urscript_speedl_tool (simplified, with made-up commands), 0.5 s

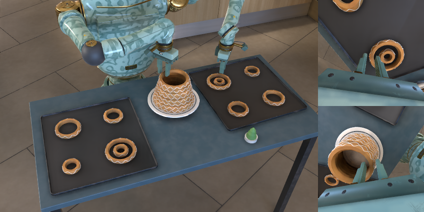R 24 920 1210, -1 100 0, -80 0 59, 28. L 312 1035 1383, 0 100 0, -35 0 -94, 24. Base. Camera 1084, 0 68 73, 100 0 0

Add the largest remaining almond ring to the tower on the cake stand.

right: speedl(in_tool([0.078, -0.021, -0.072, 0.00, 0.00, -0.09]), a=5)
right: rq_move(190)
left: speedl(in_tool([0.000, 0.000, 0.000, 0.00, 0.00, 0.00]), a=5)
left: rq_move(199)
set_base([0.000, 0.000, 0.000])
